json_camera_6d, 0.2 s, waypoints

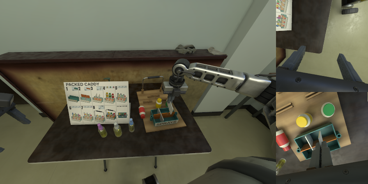R 184 51 533, 0 75 67, 100 0 0, 2. L -392 130 286, 0 75 66, -1 66 -75, 75. Base. Head -19 41. Camera 528, 0 -75 -66
{"right": {"position": [0.184, 0.051, 0.533], "rotation": [-0.003, -0.666, 0.746, 1.000, -0.003, 0.001], "gripper": 0.002}, "left": {"position": [-0.392, 0.130, 0.286], "rotation": [1.000, 0.004, -0.006, -0.008, 0.657, -0.754], "gripper": 0.075}, "base": [0.000, 0.000, 0.000], "head": [-0.332, 0.721]}

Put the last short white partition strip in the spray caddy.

{"right": {"position": [0.182, 0.066, 0.534], "rotation": [-0.160, -0.651, 0.742, 0.987, -0.106, 0.119], "gripper": 0.000}, "left": {"position": [-0.392, 0.130, 0.286], "rotation": [1.000, 0.004, -0.006, -0.007, 0.657, -0.754], "gripper": 0.075}, "base": [0.000, 0.000, 0.000], "head": [-0.332, 0.720]}
